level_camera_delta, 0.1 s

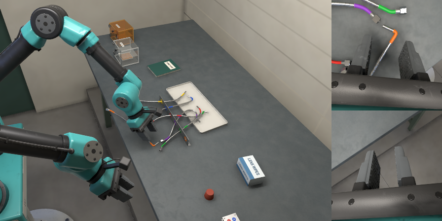R -83 753 463, 69 71 -10, -3 -10 -99, 26. L -32 903 822, 47 86 -18, -49 8 -87, 44. Camera 953, 3 69 73, 100 -4 0

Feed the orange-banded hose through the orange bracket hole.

R500500500 L500519498500502500474
